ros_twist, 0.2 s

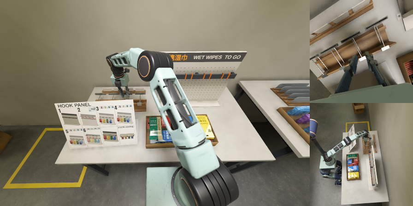R 593 344 133, 5 0 -100, -21 -98 -1, 30. Base. Camera -2 134 716, 66 -1 -75, -2 -100 0

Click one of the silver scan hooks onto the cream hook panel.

twist: {linear: {x: 0.037, y: 0.051, z: -0.094}, angular: {x: -0.04, y: -0.02, z: 0.69}}
gripper: {position: 0.030}
cmd_vel: {linear: {x: 0.000, y: 0.000}, angular: {z: 0.00}}
